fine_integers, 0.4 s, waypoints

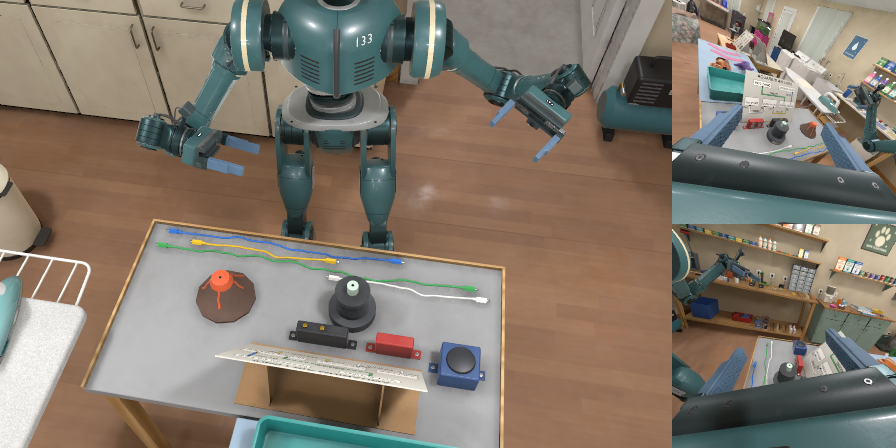R 419 -179 427, 18 97 -14, 90 -10 42, 110. L 328 403 421, 74 -65 -17, -62 -75 23, 110. Base. Camera 1294 68 1393, -59 -4 -80, -5 100 -1
41917,-17914,42693,-12273,-15885,-15443,11000,32811,40251,42077,19676,-4885,15178,11000,0,0,0

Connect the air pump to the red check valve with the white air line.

41937,-17900,42694,-12274,-15887,-15440,11000,32834,40267,42073,19676,-4881,15170,11000,4980,5282,22
